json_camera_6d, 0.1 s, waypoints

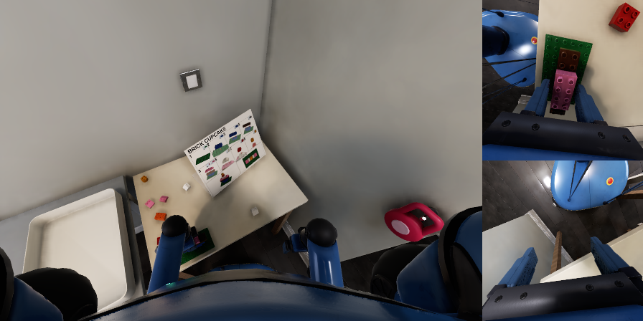R 213 323 673, 0 58 82, -100 5 -3, 94. L -211 342 768, 0 58 82, -45 -73 51, 46. Base. Camera 904, 0 -58 -82
{"right": {"position": [0.213, 0.323, 0.673], "rotation": [0.058, 0.814, -0.578, -0.998, 0.047, -0.034], "gripper": 0.094}, "left": {"position": [-0.211, 0.342, 0.768], "rotation": [-0.891, 0.372, -0.262, -0.455, -0.728, 0.513], "gripper": 0.046}, "base": [0.000, 0.000, 0.000]}

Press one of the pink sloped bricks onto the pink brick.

{"right": {"position": [0.213, 0.323, 0.672], "rotation": [0.058, 0.814, -0.578, -0.998, 0.048, -0.034], "gripper": 0.094}, "left": {"position": [-0.211, 0.342, 0.768], "rotation": [-0.886, 0.379, -0.266, -0.463, -0.722, 0.514], "gripper": 0.046}, "base": [0.001, 0.000, 0.000]}
